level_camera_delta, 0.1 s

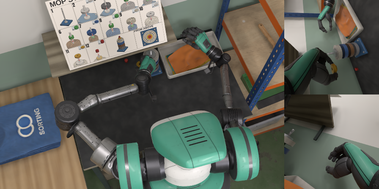R 146 1575 1011, -78 34 53, -24 -94 24, 20, tips 15 29 124, 21 64 125, 4 65 125, -12 64 122, -28 67 109. L -66 1518 832, -50 65 57, -75 0 -66, 16, tips 15 -25 124, 16 -66 125, 7 -45 62, -10 -42 56, -22 -42 51. Base. Camera 1709, -4 91 41, 100 4 0

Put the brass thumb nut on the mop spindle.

R500500500t500500500i500500500m500500500r500500500l500500500 L513486518500502499484t501482495i502517494m500500500r500501501l500500500 B500500500
